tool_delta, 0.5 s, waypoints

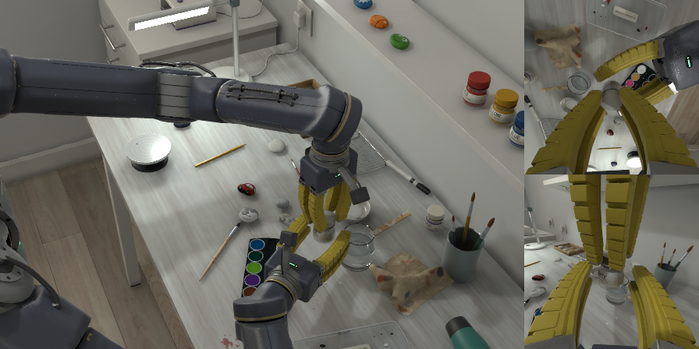R 109 1006 963, 51 3 86, 86 1 -51, 63. L 107 969 962, 0 100 0, -81 0 -59, 23. Camera 1168, -1 67 75, 100 1 0

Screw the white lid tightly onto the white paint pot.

R500500453500500500499 L497497501500500498480
